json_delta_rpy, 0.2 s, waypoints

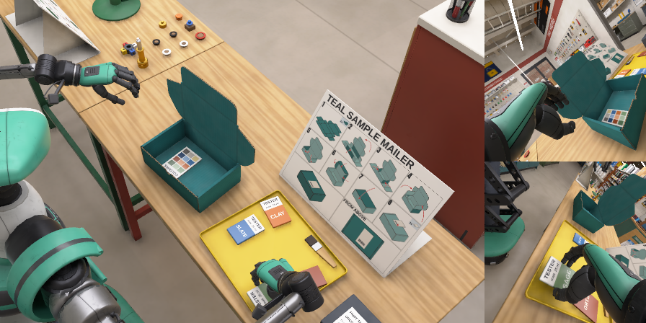R 422 -451 873, 0 2 -100, 22 98 2, 53, tips 15 11 125, 24 78 125, 6 79 125, -10 41 57, -22 41 52. L 491 173 1035, 44 -35 -82, -64 52 -57, 37, tips 15 -21 124, 21 -73 125, 4 -73 125, -12 -73 121, -27 -75 109. Base. Camera 20 -780 2048, 43 44 -79, 72 -69 0

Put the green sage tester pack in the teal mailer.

{"right": {"position": {"x": -1.3, "y": -0.2, "z": 7.6}, "rotation": {"roll": 0.1, "pitch": 0.2, "yaw": 0.0}, "grip": 0.40, "thumb": {"thumb_x": 1.0, "thumb_y": 16.4, "thumb_z": -1.4}, "index": {"index_x": -0.6, "index_y": -7.0, "index_z": -0.9}, "middle": {"middle_x": -0.2, "middle_y": -6.9, "middle_z": -1.4}, "ring": {"ring_x": -0.1, "ring_y": 0.1, "ring_z": -0.3}, "little": {"little_x": 0.4, "little_y": 0.0, "little_z": 0.0}}, "left": {"position": {"x": -0.1, "y": 0.3, "z": -0.3}, "grip": 0.39, "thumb": {"thumb_x": -0.3, "thumb_y": 0.1, "thumb_z": 0.0}, "index": {"index_x": 0.7, "index_y": -0.6, "index_z": 0.0}, "middle": {"middle_x": 0.0, "middle_y": -0.2, "middle_z": -0.2}, "ring": {"ring_x": 0.0, "ring_y": 0.4, "ring_z": 0.0}, "little": {"little_x": -0.1, "little_y": 0.4, "little_z": 0.0}}, "base": {"forward": -0.1, "left": 0.0, "turn_left": 0.0}}
